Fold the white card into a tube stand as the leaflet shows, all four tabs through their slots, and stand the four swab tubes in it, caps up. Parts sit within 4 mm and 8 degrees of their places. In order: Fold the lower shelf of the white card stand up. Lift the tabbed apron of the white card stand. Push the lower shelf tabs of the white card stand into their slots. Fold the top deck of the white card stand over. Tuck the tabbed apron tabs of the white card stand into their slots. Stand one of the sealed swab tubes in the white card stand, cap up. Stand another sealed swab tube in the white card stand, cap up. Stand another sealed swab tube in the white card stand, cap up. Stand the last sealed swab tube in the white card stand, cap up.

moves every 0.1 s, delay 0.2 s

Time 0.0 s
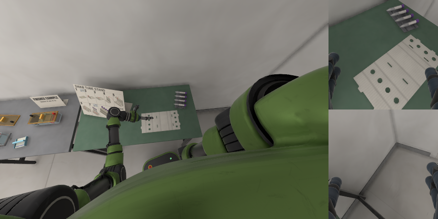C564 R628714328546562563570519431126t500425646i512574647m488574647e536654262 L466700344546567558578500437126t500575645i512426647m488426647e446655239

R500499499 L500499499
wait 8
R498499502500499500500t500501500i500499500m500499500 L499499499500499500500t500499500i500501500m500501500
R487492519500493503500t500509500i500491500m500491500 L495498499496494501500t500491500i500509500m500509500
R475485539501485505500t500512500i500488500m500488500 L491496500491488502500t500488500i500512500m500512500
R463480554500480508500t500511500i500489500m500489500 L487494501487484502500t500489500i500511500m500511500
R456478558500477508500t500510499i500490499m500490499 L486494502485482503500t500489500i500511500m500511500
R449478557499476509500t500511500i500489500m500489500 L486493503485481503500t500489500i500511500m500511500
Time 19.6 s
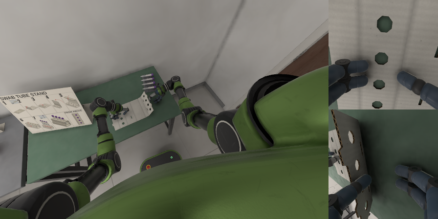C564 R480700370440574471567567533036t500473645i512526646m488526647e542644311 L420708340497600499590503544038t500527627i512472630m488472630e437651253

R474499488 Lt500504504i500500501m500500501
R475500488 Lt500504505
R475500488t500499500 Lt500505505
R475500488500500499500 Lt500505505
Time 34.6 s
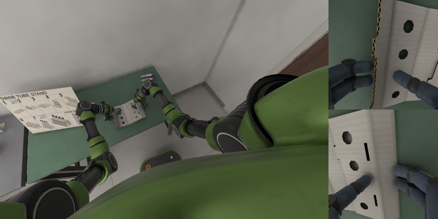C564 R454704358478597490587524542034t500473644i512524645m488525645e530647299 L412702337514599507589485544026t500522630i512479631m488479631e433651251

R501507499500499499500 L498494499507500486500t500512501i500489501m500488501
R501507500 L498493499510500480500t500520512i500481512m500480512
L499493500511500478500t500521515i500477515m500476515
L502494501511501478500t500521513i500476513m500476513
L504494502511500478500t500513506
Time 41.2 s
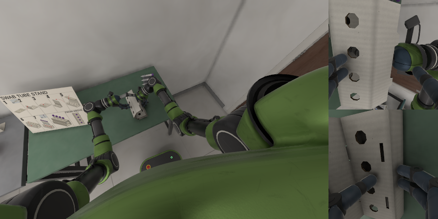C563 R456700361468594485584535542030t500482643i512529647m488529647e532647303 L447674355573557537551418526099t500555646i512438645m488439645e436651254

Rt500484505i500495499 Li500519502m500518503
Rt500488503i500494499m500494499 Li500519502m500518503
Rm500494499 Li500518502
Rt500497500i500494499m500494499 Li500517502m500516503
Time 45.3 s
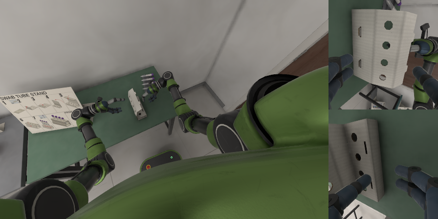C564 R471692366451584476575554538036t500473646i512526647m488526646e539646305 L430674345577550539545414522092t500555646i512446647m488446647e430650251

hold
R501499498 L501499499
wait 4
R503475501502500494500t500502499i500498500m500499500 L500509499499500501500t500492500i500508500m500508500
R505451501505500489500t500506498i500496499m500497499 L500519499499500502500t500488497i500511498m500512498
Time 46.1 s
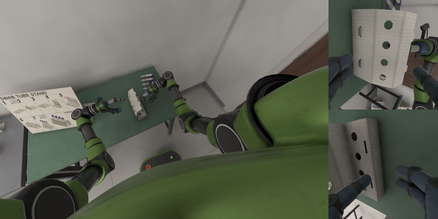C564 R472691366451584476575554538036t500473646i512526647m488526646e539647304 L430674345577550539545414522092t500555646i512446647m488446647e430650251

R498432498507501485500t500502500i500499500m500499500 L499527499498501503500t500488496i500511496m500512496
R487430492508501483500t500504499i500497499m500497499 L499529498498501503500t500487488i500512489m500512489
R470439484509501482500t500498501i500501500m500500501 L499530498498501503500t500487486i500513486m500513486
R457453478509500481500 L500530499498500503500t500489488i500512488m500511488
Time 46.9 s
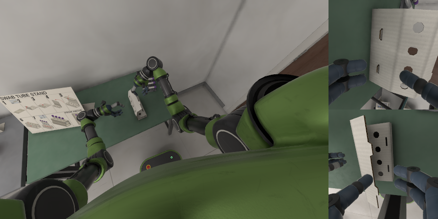C564 R461663361479597489587523543032t500475645i512524646m488524647e529644305 L430689345575555536549417525045t500532631i512469632m488469632e429649253

R492530495505500491500 L516516507499500504500t500500499i500501498m500501498
R504529501505500491500 L517514507498500504500m500501500
R510527504504500493500 L517511507t500499500i500501500
R512527504 L515508506499500502500
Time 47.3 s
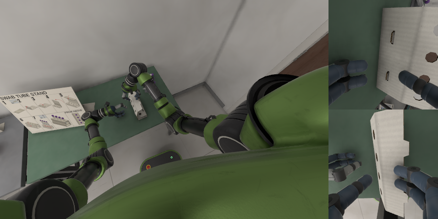C564 R451668356493600496589508544032t500475645i512524646m488524647e522643302 L433696347573558536552419526041t500530629i512471631m488471631e429649255

R512526504498500504500 L513505505
R511525504495500511500 L510502504
R510522503491500518500i500500501 L507501502
R508519502490500521500 L505501501
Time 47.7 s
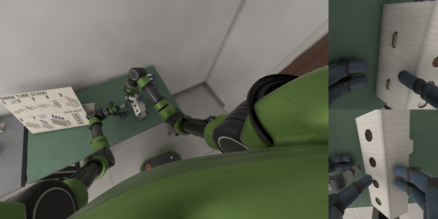C564 R453677357501600500590500544033t500475645i512525646m488525647e523644301 L437700349571561535555421527040t500529629i512472630m488472631e430649256

R507515502489500522500 Lm500499500
R506514502489500523500
R505513501489500523500i500499500m500499500 Lt500502501
R504513501489500522500 Li500499501
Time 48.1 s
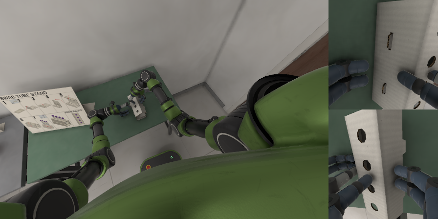C564 R455684358483598491588520544033t500475645i512525647m488525647e529646300 L439700350571561535555421527038t500528629i512473630m488473631e431649257

R503510501491501519500
R502506500493501515500i500498500
R500503499 Lt500503502
R497502498i500498499
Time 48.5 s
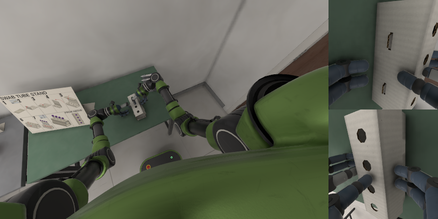C564 R456689359458588478579548539033t500475645i512525647m488525647e534647301 L439700350571561535555421527038t500528629i512473631m488473630e431649256

R496502497m500498500
R495502497 Lt500503502m500499501
R495502496i500497499
R494502496m500497500 Lt500504502m500498501
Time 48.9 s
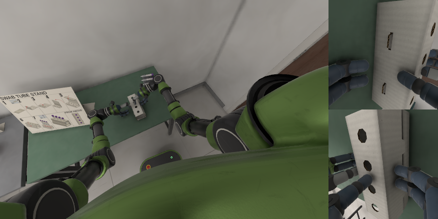C564 R456689358451584476576554537034t500475645i512526647m488525647e535647301 L439700350571561535555421527038t500528629i512473631m488473630e431649256

R494502496i500496500 Li500499500
R493502495m500496500 Lt500505502m500499500
R492503495t500501500i500498500m500498500 Lt500506502
R492504495t500504499i500496499m500496499
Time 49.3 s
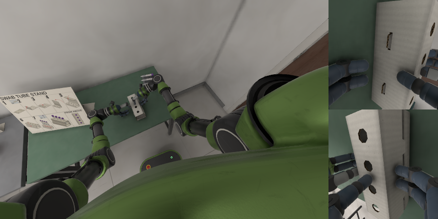C564 R455690358452584476576554537034t500475645i512526646m488526646e534647301 L438700350571561535555421527038t500527629i512472631m488472631e430649257

Rt500506498i500495499m500495499 Lt500507503
R494505496
R496506497 Lt500508504
R498507497t500502500 Lt500509504
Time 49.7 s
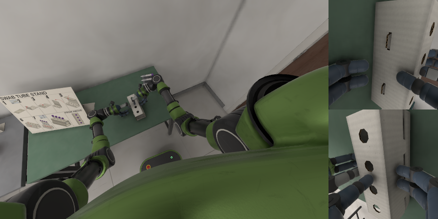C564 R454689358452585476576553537034t500477645i512528646m488528646e533647301 L438700350571561535554421527037t500526628i512472631m488472631e430649257

R500509498
R502511499 Lt500510504
R504512500 Li500498500m500498500
R504513500 Lt500510504
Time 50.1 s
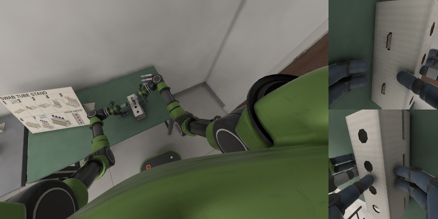C564 R454690359452584476576554537032t500477645i512527646m488527646e534647302 L438700350571561535554421527037t500527629i512473631m488473631e430648257

R504513500 L502501500t500510504
R503511500 L501501499t500511504
R503505500 L499501498
R503499499 L498500498
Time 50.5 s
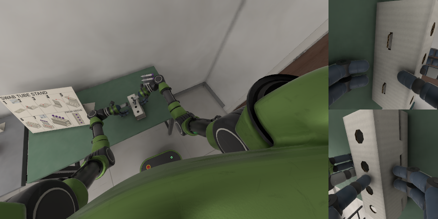C564 R456691360450583475574556537033t500472645i512523646m488523645e535647302 L438700351571561535554421527038t500528630i512473630m488473630e430648258

R503493500 L496499497
R504488500m500499500 L493498496t500505501i500497501
R507483502t500506499i500497500m500498500 L490497494t500501500m500497501
R510482503t500504499i500498500 L489495493t500498499
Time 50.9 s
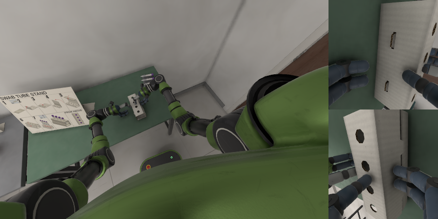C564 R457690359450583475575556536031t500475645i512524646m488524646e535647301 L437700349571561534555421527046t500536633i512473630m488473630e430648256

R509487503t500504499i500498500m500498500 L492496494t500494497
Rt500499500 Lt500493497i500501500m500501500
Rt500501500
Rt500496501i500502501m500501501 L500499499t500497499
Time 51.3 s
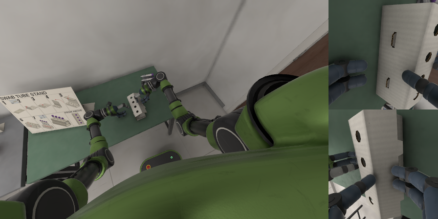C564 R460685360451584476575555537023t500481644i512521646m488521646e536647301 L434699348571561535555421527046t500533631i512471631m488470631e429649256

Rm500502501
Rt500496501i500503501
R500500499500499501500t500496501i500504501m500504501 L503500500
R499500499 L507503502500499500500
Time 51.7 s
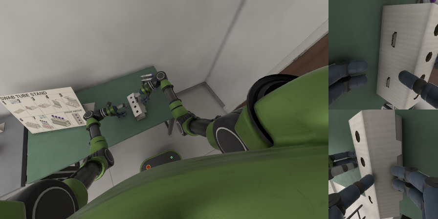C564 R460685360451584475575555537026t500478645i512521646m488521646e536647301 L434699347571561534555421527041t500530629i512472631m488471631e429649255

R498500498499499502500i500504500m500504500 L510504503
R497500498i500503500m500503500 L510504503
R496502497498500503500 L508502502
R495504496498500504500i500499500m500499500
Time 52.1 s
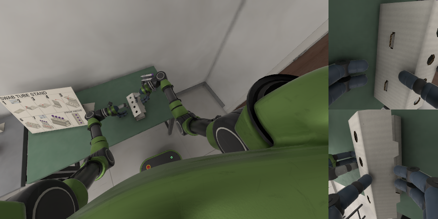C564 R459685360450583475574556537033t500474646i512525647m488525647e536647302 L436700348571561535555421528041t500529629i512472631m488472631e430649255

R494507496498500505500
R493508495498500505500
R493509495498500505500 Lm500501500
R493508495498500504500i500495500m500495500 Lt500502502
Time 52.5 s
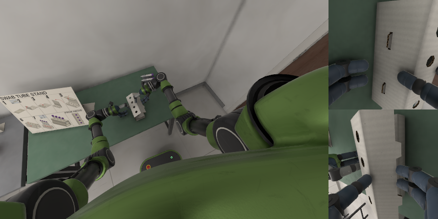C564 R458686360446580473571560536037t500473646i512528647m488528647e536647302 L437700349571561535555421528039t500528628i512472631m488472631e430649256

R494507496498500503500t500503500i500494499m500494499 Li500500499
Ri500493499m500493499
R497503497i500491498m500491498
Rt500505499m500490498 Lt500504503m500499500
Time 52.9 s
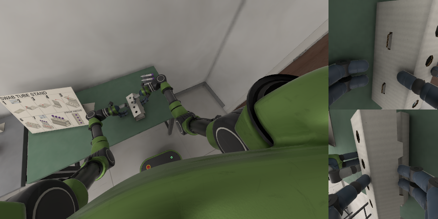C564 R456688359443577471569564534040t500472646i512529648m488529648e535647303 L437700349571561535554421527037t500527628i512472630m488473631e430649256

Ri500490498m500489498 Li500500501
Rt500506499i500489498 Lt500505503
Ri500488497m500488497
Rt500507499i500488497m500487497 Lt500506502
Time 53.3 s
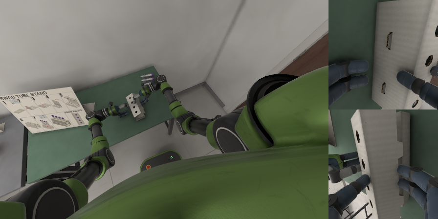C564 R456688359442576471568565534040t500472646i512529647m488529647e535647303 L436700349571561536554420527038t500527629i512472630m488472631e430649256

R499501497502499497500i500487497
R499499497505499490500t500508499i500487497m500486497
R498497497508499484500t500509499i500486496 Lt500506503
R497496497510499480500t500510499m500485496 Lt500506503i500499500
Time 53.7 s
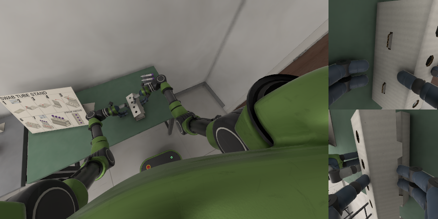C564 R456688359443576471568564534040t500471646i512528647m488528647e535647303 L436700349571561536554421527038t500527629i512473631m488472631e430649256

R495497496511500479500t500511499i500485496 Lt500507503
R494498495510500480500t500512499m500484496
R493501495508500485500t500513498i500484496
R491506494504500492500t500514497i500483495m500483495 Lt500508503
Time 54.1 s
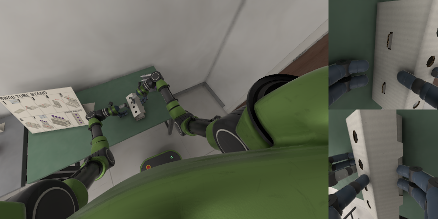C564 R456686359460589480580545541041t500470646i512528647m488528647e533647302 L436700349571561536554421527038t500527629i512473631m488472631e430649256

R491510494500500499500t500515498i500482495m500481495 Lt500509503
R490514493497500505500i500480494m500480494
R491515494496500507500t500514498i500478494m500478494 Lt500511504
R493513494497500505500t500514498i500477494m500476493
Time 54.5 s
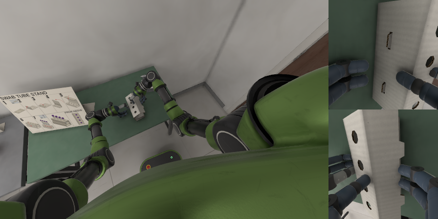C564 R454685359466593483583538542041t500472645i512531647m488531648e531647301 L436700349571560536554420527036t500526628i512472631m488472631e430649256

Rt500514498i500475493m500475493 Lt500514506
Rt500514498i500474492m500473492 Lt500515506
Ri500472492m500472491 Lt500516507
Ri500471491m500471491 Lt500518507
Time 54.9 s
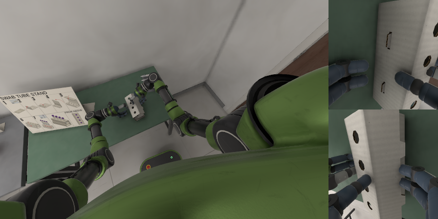C564 R453687358459589480580545540041t500473645i512532648m488532648e532647301 L435700349572560536553420527035t500524627i512472631m488472631e429649256

Rt500509499i500475492m500475491 Lt500519507
R497507496t500505500i500479493m500478492 Lt500520507
R500505498t500503500i500479492m500479492 Lt500520507
R503503499t500502500 Lt500521507
R504503500t500502500i500481493m500481493 Lt500521506i500499500
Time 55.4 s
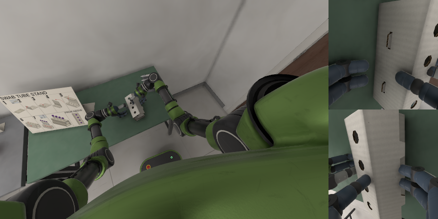C564 R453687358459589480579546540041t500472645i512531647m488531647e532647301 L435700349572560536553420527035t500525628i512473631m488473631e429649256

R505503500t500502500i500483494 Lt500521505
R505503500i500485495m500485495
R504503499501499497500t500503501i500487497m500487497
R502502499502500495500i500489497m500488497
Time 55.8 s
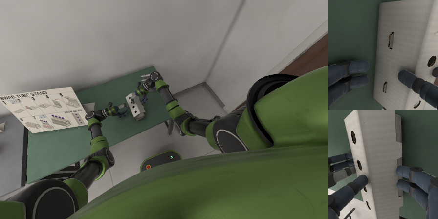C564 R456686359460589480580545540041t500468645i512526644m488526644e533647301 L436700349571561536554421528040t500530631i512473630m488473630e430649256

R500501498504500490500t500503501i500491498m500490498 Li500498501
R498499497507500485500i500492499m500492499 Lt500514502
R497498496509500482500i500494499m500493499 Lt500512502m500498501
R497497496510500481500i500495500m500494500 Lt500511502
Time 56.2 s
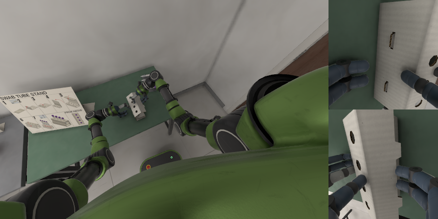C564 R457685360463591481581542541042t500466646i512526644m488526644e533647301 L436700349571561535555421528043t500533632i512473630m488473630e430649256

R497499496508500484500i500495500m500494500 Lt500510502i500498501
Ri500495499m500494499 Lt500509501
Rt500503500i500495499m500494499 Lt500508501
Rt500502500i500495499m500494499 Lt500507501
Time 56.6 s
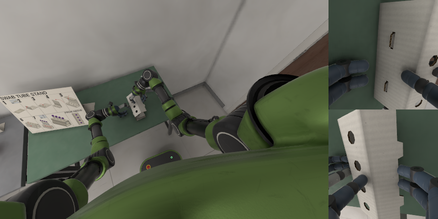C564 R457684360482598491587520544045t500467646i512529646m488530647e530646301 L436700349571561535555421528044t500534632i512473631m488473631e430649256

Rt500501500i500495499m500494499 L505501501t500506501i500498500
R500503498i500495499m500495499 Lt500505501
Rt500496501i500500499m500500499 Lt500505501
R500502498t500489501i500507500m500506500 Lt500504501
Rt500487501i500509500m500508500 Lt500503501
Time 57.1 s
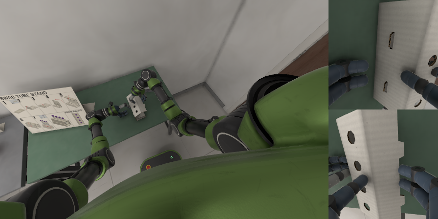C564 R457684360484598492588518544046t500468645i512531647m488531647e529646301 L437700349571561535555421528043t500533630i512472630m488472631e430649256

R500499498t500488500i500509500m500508500 Li500498501
R500497498501500498500t500492499m500507500 Lt500496499
R500496498 Lt500494499
R499494498501500497500t500501499
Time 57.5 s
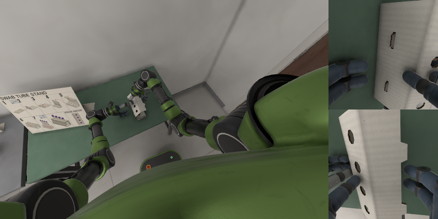C564 R457684359485598492588517545068t500454646i512540646m488539647e529646301 L437700349570562535555421528046t500535631i512472630m488472631e431649256

R498492498502500496500t500504500 Lt500496499m500499500
R497490498503500494500 Lt500498499i500499501
R496489498504500493500t500503500
R496488497504500492500
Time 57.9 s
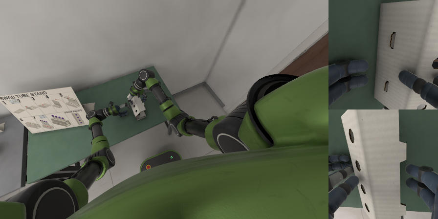C564 R456682358488599494588513545070t500454645i512542646m488542647e528646301 L437700349570562535555421528040t500529630i512472631m488472631e431649256

R495488497504500492500
R496489497504500493500 Li500499500
hold
R499496498
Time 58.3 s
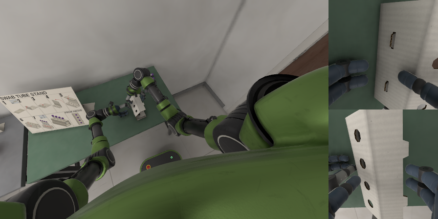C564 R455679358497600498589503545068t500456645i512542646m488542647e525645301 L437700349570562535555421528040t500529629i512472631m488472631e431649256

R500499499500500499500
R500499499
hold
Rt500503500i500497500m500497500
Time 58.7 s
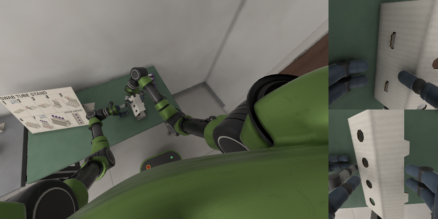C564 R454677358500600500589500545068t500456645i512542646m488542647e523644301 L437700349570562535555421528039t500529629i512472631m488472631e431649256

R500497499t500511500i500489500m500489500
R499493498501500499500t500512500i500488500m500488500 L502501500
R498491498502500497500t500512500i500488500m500488500 L503501500
R497492498502500496500t500502500i500499500m500498500 L504501501
R498495498502501495500t500510498i500493499m500492499
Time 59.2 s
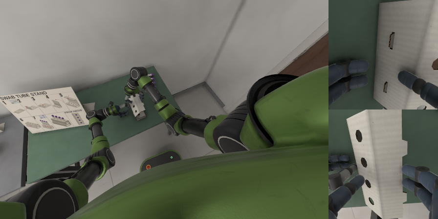C564 R454677358500600500589500545057t500462645i512536646m488537647e523644301 L437700349570562535555421528039t500529629i512472631m488472631e431649256

R498497498502500495500t500505500i500495500m500495500 L503501500
R498499498502500496500i500496500
R499500498t500502500i500498500m500497500
R500502499t500512497i500491498m500490498
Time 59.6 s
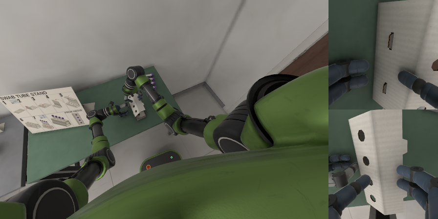C564 R453675357506600502589494545036t500474645i512527646m488527646e521643302 L438700350570562535555421528039t500529629i512472631m488472631e431649256

R500503499t500501500i500499500m500498500
R500504499t500497501m500501500
R501504499
R502505500 Li500498500
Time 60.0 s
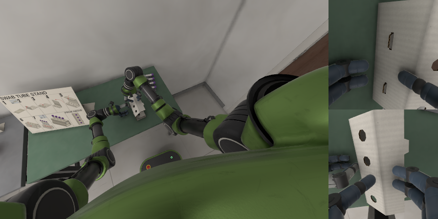C564 R452675357508600503589492545024t500480644i512522645m488521646e520643302 L438700350570562535555421528039t500529629i512472631m488472631e431649256

R503506500
R503508501m500501500
R504510501
R504512501499500502500
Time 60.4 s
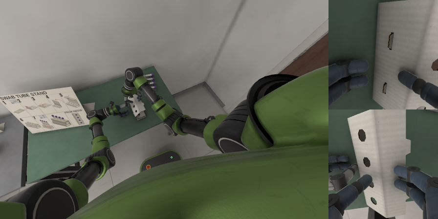C564 R453677357508600503589492545033t500474645i512524646m488524646e520643301 L438700350570562535555421528039t500529629i512472630m488472631e431649256

R504513501498500504500 L502501499
R504514501495500510500m500500501 Li500498501
R504514501492500517500i500499501
R504513501490500521500
